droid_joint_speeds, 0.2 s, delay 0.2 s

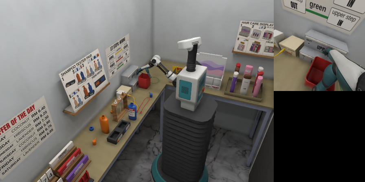R joints 32 22 98 41 -90 10, 568 -270 128, -3 34 -94, 99 10 0, 96, tips 15 -31 112, 21 124 112, 4 124 114, -13 124 110, -29 119 90. Torso joints 366. Base. Camera -446 1350 1264, 46 -68 -57, -84 -54 -4

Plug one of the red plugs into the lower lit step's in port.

[0.03, 0.00, 0.01, 0.01, -0.03, 0.02, 0.00, 0.000, 0.000, 0.000, 0.000, 0.000, 0.000, 0.000, 0.000, 0.000, 0.000, 0.000, 0.000, 0.000, 0.000, 0.000, 0.000, 0.000, 0.000, 0.00]
